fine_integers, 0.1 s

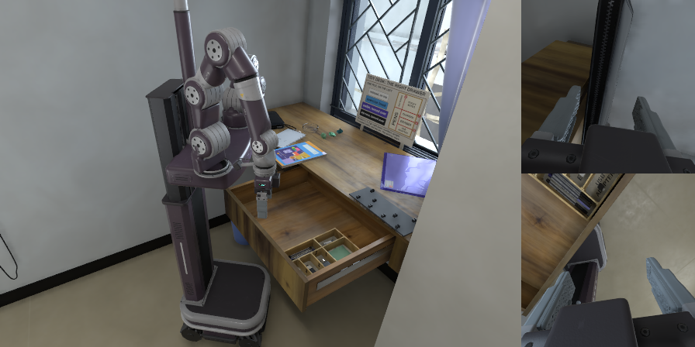R 255 -276 1065, 1 0 -100, 0 -100 0, 94. L 15 598 921, -38 90 -21, -8 20 98, 69. Base. Camera 381 -1076 1696, -14 83 -54, 99 17 -1
25491,-27614,106532,31372,13,133,9400,1522,59767,92138,4452,-22244,-17930,6893,0,0,0

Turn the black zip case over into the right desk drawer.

25492,-27567,106550,31364,8,134,9400,1321,61154,91654,4539,-22195,-17878,6893,-3,-27,0
